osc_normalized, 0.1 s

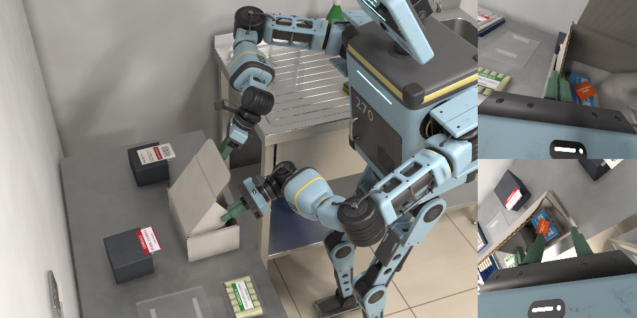R 517 -138 213, 54 -4 -84, -40 -89 -22, 50. L 569 26 138, 92 1 -39, 2 -100 4, 2. Base. Camera 952 1049 1329, -29 -69 -67, -92 38 0

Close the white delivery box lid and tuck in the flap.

[-0.042, 0.013, 0.091, 0.069, 0.031, -0.151, 0.08, 0.000, 0.000, 0.000, 0.000, 0.000, 0.000, 1.00, 0.000, 0.000, 0.000]
